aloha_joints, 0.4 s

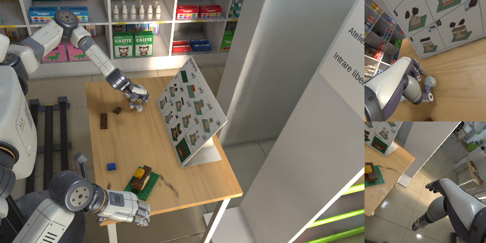R joints 118 93 -89 137 -95 84 -136, 390 -345 267, 0 0 -100, 100 0 0, 96, tips 15 -12 123, 21 106 124, 4 106 125, -13 107 122, -28 104 102. L joints 96 61 -118 114 42 -65 95, 543 317 27, 0 0 -100, -91 -41 0, 18, tips 17 -24 105, 17 -69 106, 6 -43 73, -10 -40 66, -21 -39 59. Torso joints 560. Base. Camera 364 -708 1035, 26 64 -72, 96 -25 12
[1.667, 1.061, -2.067, 1.985, 0.736, -1.133, 1.660, 0.18, 0.017, -0.024, 0.105, 0.017, -0.069, 0.106, 0.006, -0.043, 0.073, -0.010, -0.040, 0.066, -0.021, -0.039, 0.059, 2.058, 1.627, -1.545, 2.383, -1.660, 1.473, -2.381, 1.00, 0.015, -0.012, 0.123, 0.021, 0.106, 0.124, 0.004, 0.106, 0.125, -0.013, 0.107, 0.122, -0.028, 0.104, 0.102, 0.560, 0.000, 0.000, 0.000]

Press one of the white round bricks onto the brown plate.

[1.639, 1.053, -2.070, 1.972, 0.709, -1.118, 1.679, 0.15, 0.017, -0.027, 0.106, 0.017, -0.064, 0.107, 0.007, -0.044, 0.073, -0.010, -0.041, 0.065, -0.021, -0.039, 0.058, 2.059, 1.627, -1.545, 2.383, -1.660, 1.473, -2.381, 1.00, 0.015, -0.012, 0.123, 0.021, 0.106, 0.124, 0.004, 0.106, 0.125, -0.013, 0.107, 0.122, -0.028, 0.104, 0.102, 0.560, 0.000, 0.000, 0.000]
